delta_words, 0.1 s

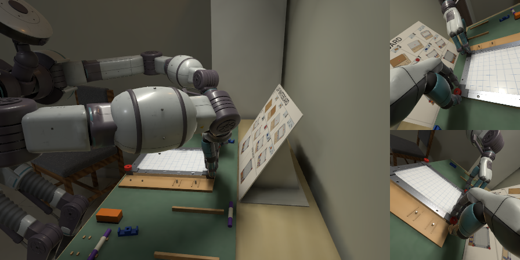R 37 399 742, 1 100 4, 4 -4 100, 25, tips 21 35 153, 33 81 154, 9 81 154. L 69 394 953, 1 100 -3, -44 3 90, 26, tips 21 -35 153, 34 -81 155, 9 -81 154. Base. Camera 1242, -1 34 94, 100 4 0

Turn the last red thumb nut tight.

R down 1 tipaway 0 open 1t500500500i500500500m500500500 L left 1 ccw 16 open 1t500499500i500500500m500500500 B500500500
